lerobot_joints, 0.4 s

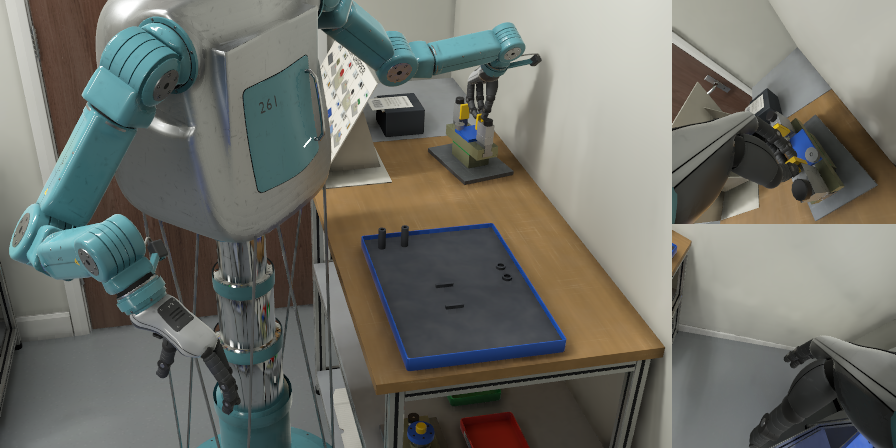R joints -22 29 46 124 53 -83 -15, 287 -482 1093, 0 0 -100, 100 0 0, 96, tips 15 -12 123, 21 106 124, 4 106 125. L joints 13 42 38 58 -6 -102 94, 208 718 1006, 8 -11 -99, 84 -53 13, 4, tips 16 -37 124, 24 -55 126, 6 -56 125. Torso joints 514. Base. Camera 910 -1150 1888, -44 73 -52, 86 51 -1
{"right_j1.pos": -22.3, "right_j2.pos": 28.8, "right_j3.pos": 45.9, "right_j4.pos": 123.5, "right_j5.pos": 52.8, "right_j6.pos": -82.9, "right_j7.pos": -15.1, "right_grip.pos": 100, "right_thumb_x.pos": 15.0, "right_thumb_y.pos": -12.0, "right_thumb_z.pos": 123.1, "right_index_x.pos": 21.2, "right_index_y.pos": 105.6, "right_index_z.pos": 124.3, "right_middle_x.pos": 4.0, "right_middle_y.pos": 106.3, "right_middle_z.pos": 125.3, "left_j1.pos": 12.9, "left_j2.pos": 42.2, "left_j3.pos": 37.7, "left_j4.pos": 58.3, "left_j5.pos": -6.1, "left_j6.pos": -102.0, "left_j7.pos": 93.8, "left_grip.pos": 4, "left_thumb_x.pos": 16.1, "left_thumb_y.pos": -36.7, "left_thumb_z.pos": 123.9, "left_index_x.pos": 24.5, "left_index_y.pos": -55.3, "left_index_z.pos": 125.8, "left_middle_x.pos": 6.4, "left_middle_y.pos": -56.5, "left_middle_z.pos": 124.9, "t1.pos": 514.1, "forward.pos": 0.0, "left.pos": 0.0, "turn_left.pos": 0.0}

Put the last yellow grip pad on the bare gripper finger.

{"right_j1.pos": -22.2, "right_j2.pos": 28.8, "right_j3.pos": 45.9, "right_j4.pos": 123.5, "right_j5.pos": 52.8, "right_j6.pos": -82.9, "right_j7.pos": -15.1, "right_grip.pos": 100, "right_thumb_x.pos": 15.0, "right_thumb_y.pos": -12.0, "right_thumb_z.pos": 123.1, "right_index_x.pos": 21.2, "right_index_y.pos": 105.6, "right_index_z.pos": 124.3, "right_middle_x.pos": 4.0, "right_middle_y.pos": 106.3, "right_middle_z.pos": 125.3, "left_j1.pos": 12.9, "left_j2.pos": 42.2, "left_j3.pos": 37.7, "left_j4.pos": 58.4, "left_j5.pos": -6.1, "left_j6.pos": -102.0, "left_j7.pos": 93.8, "left_grip.pos": 8, "left_thumb_x.pos": 15.8, "left_thumb_y.pos": -34.4, "left_thumb_z.pos": 124.3, "left_index_x.pos": 24.5, "left_index_y.pos": -56.4, "left_index_z.pos": 125.9, "left_middle_x.pos": 6.5, "left_middle_y.pos": -58.6, "left_middle_z.pos": 125.0, "t1.pos": 514.1, "forward.pos": 0.0, "left.pos": 0.0, "turn_left.pos": 0.0}
